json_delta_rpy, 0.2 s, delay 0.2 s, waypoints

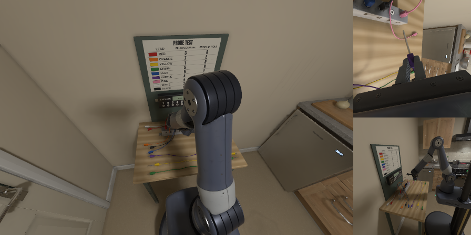R 463 -59 1044, 23 -71 -67, 31 -60 74, 12. Base. Head -8 45. Camera 22 143 1609, 70 -10 -71, -14 -99 0

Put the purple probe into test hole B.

{"arm": {"position": {"x": 44.5, "y": 79.4, "z": 19.4}, "rotation": {"roll": -15.5, "pitch": 23.1, "yaw": 37.2}, "grip": 0.00}, "base": {"forward": -0.2, "left": -0.3, "turn_left": 0.0}, "head": {"pan": 0.1, "tilt": 0.1}}
